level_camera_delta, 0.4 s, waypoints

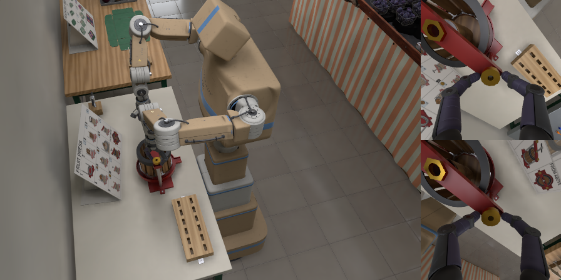R -291 1312 1188, 1 100 0, -83 1 56, 39, tips 0 -28 146, 0 28 147. L -226 1312 968, 0 100 0, 87 0 -49, 39, tips 0 28 146, 0 -28 147. Base. Camera 1537, 1 77 64, 100 -1 0

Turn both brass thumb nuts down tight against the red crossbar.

R500500500500485500476t500516496i500478494 L500500499500487501477t500488497i500517495 B500500500
